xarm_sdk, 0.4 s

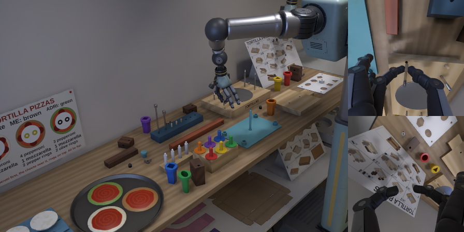R 477 -288 318, 12 6 -99, -76 65 -5, 28, tips 0 -24 129, 23 102 129, 0 22 131, -23 103 129. L 432 314 91, -5 -6 -100, 100 -1 -5, 3, tips 0 12 144, 23 -77 145, 0 -9 146, -23 -78 145. Base. Camera -748 1620 949, 68 -56 -47, -66 -75 -8
right.set_servo_cartesian([477.2, -288.3, 318.4, -177.3, 7.1, -130.1])
right.set_gripper_position(192)
right.move_thumb(0.0, -24.2, 129.1)
right.move_index(23.0, 102.3, 129.4)
right.move_middle(0.0, 21.9, 130.8)
right.move_ring(-23.0, 102.7, 128.8)
left.set_servo_cartesian([432.4, 314.0, 91.1, -177.4, 3.7, 89.6])
left.set_gripper_position(22)
left.move_thumb(0.0, 12.3, 144.2)
left.move_index(23.0, -77.3, 145.1)
left.move_middle(0.0, -8.7, 146.4)
left.move_ring(-23.0, -78.0, 145.2)
base.move(0.0, 0.0, 0.0)

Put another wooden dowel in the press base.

right.set_servo_cartesian([474.8, -350.9, 320.7, -180.1, -0.2, -140.0])
right.set_gripper_position(194)
right.move_thumb(0.0, -24.6, 129.1)
right.move_index(23.0, 102.6, 129.0)
right.move_middle(0.0, 22.3, 130.7)
right.move_ring(-23.0, 102.1, 128.6)
left.set_servo_cartesian([431.6, 312.5, 87.4, -177.5, 3.6, 89.5])
left.set_gripper_position(0)
left.move_thumb(0.0, 6.7, 141.9)
left.move_index(23.0, -77.8, 145.0)
left.move_middle(0.0, 1.3, 141.9)
left.move_ring(-23.0, -77.9, 145.2)
base.move(0.1, 0.0, 0.0)
